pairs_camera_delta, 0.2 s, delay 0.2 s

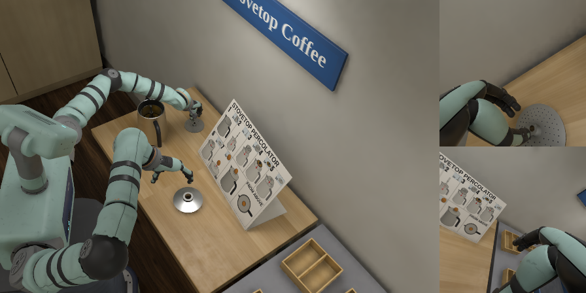R -137 93 1147, -7 63 77, 99 -6 14, 81, tips 13 -10 103, 18 89 104, 3 90 105. L -110 -133 1827, -6 64 76, -54 62 -57, 27, tips 13 -20 104, 20 -59 105, 5 -59 105. Base. Camera 1390, 7 -63 -77

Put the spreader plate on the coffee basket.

R: position x=+0 y=+0 z=+0 | L: position x=-1 y=+10 z=+12 rotation rx=+0.9 ry=-0.9 rz=-0.4 grip=+1 thumb thumb_x=+0 thumb_y=+1 thumb_z=+0 index index_x=+0 index_y=+0 index_z=+0 middle middle_x=+0 middle_y=+1 middle_z=-1 | base forward=+0 left=+0 turn_left=+0.0
